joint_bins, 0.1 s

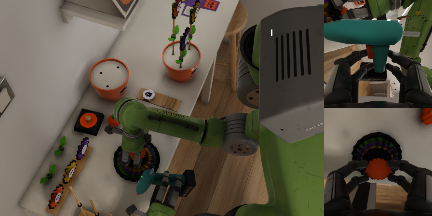R joints -2 -35 61 77 47 -130 141, 396 -186 54, 0 0 -100, -3 -100 0, 40, tips 19 -27 132, 18 28 131, -18 30 131, -18 -29 131. L joints -6 -50 49 85 114 -104 100, 267 -70 153, -5 -98 -16, -29 -14 95, 40, tips 18 27 146, 18 -29 146, -18 -17 147, -18 26 146. Torso joints 737. Base. Camera 187 379 1301, 11 -51 -85, -98 -20 -1

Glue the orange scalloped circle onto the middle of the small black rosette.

128 128 128 128 128 128 128 51 128 128 128 128 128 128 128 128 128 128 128 128 128 128 128 128 128 128 128 50 128 128 128 128 128 128 128 128 128 128 128 128 128 128 128 128
